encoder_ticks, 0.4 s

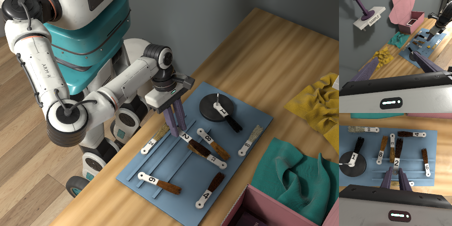R joints 74 38 -91 119 -123 89 97, 436 -147 90, 29 -9 -95, -27 -96 1, 22. L joints 31 57 13 131 -91 92 -8, 438 252 387, 62 -51 -60, -73 -65 -21, 128. Torso joints 384. Camera 728 -759 1041, -29 54 -79, 89 46 0
2895,2483,1012,3400,645,3062,3155,22,2405,2692,2201,3534,1013,3095,1952,128,384

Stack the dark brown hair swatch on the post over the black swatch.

2914,2245,1055,3211,678,3152,3274,0,2403,2691,2202,3534,1013,3094,1951,128,384
